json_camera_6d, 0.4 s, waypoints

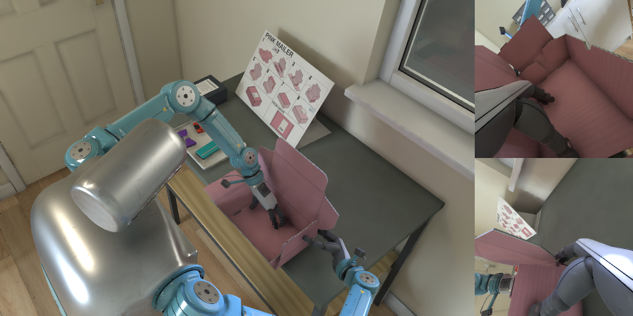R 223 226 1259, -83 -45 32, 43 -16 89, 95, tips 16 -6 123, 21 104 125, 4 104 125. L 90 192 1393, 3 68 74, -73 -49 48, 96, tips 15 10 123, 21 -103 125, 3 -109 124. Base. Camera 1173, 0 -67 -74
{"right": {"position": [0.223, 0.226, 1.259], "rotation": [0.351, -0.876, -0.330, 0.431, -0.162, 0.888], "gripper": 0.095, "thumb": [0.016, -0.006, 0.123], "index": [0.021, 0.104, 0.125], "middle": [0.004, 0.104, 0.125]}, "left": {"position": [0.090, 0.192, 1.393], "rotation": [-0.685, 0.548, -0.480, -0.728, -0.491, 0.478], "gripper": 0.096, "thumb": [0.015, 0.010, 0.123], "index": [0.021, -0.103, 0.125], "middle": [0.003, -0.109, 0.124]}, "base": [0.000, 0.000, 0.000]}

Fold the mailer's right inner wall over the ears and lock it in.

{"right": {"position": [0.220, 0.224, 1.262], "rotation": [0.358, -0.882, -0.307, 0.465, -0.116, 0.878], "gripper": 0.082, "thumb": [0.015, 0.005, 0.126], "index": [0.021, 0.096, 0.126], "middle": [0.004, 0.103, 0.125]}, "left": {"position": [0.086, 0.199, 1.402], "rotation": [-0.688, 0.540, -0.485, -0.726, -0.500, 0.473], "gripper": 0.096, "thumb": [0.015, 0.009, 0.125], "index": [0.021, -0.103, 0.125], "middle": [0.004, -0.104, 0.125]}, "base": [0.000, 0.000, 0.000]}
